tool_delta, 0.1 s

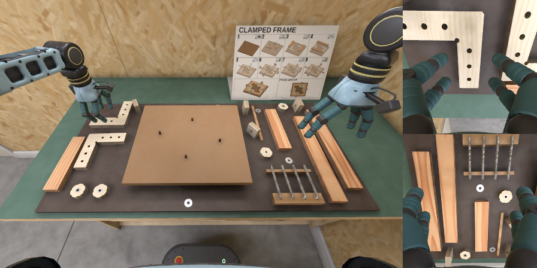R 337 333 275, 0 98 -21, -100 0 0, 112, tips 19 -66 131, 19 66 131, -19 66 131, -19 -66 131. L -375 448 452, 1 100 -1, 1 -1 -100, 54, tips 19 35 131, 19 -35 131, -19 -35 131, -19 35 131. Base. Head 0 52. Camera 528, 0 79 61, 100 0 0

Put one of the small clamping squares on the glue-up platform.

R500500500t500500500i500500500m500500500r500500500 L500499509500500500501t500500500i500499500m500499500r500501500 E500500
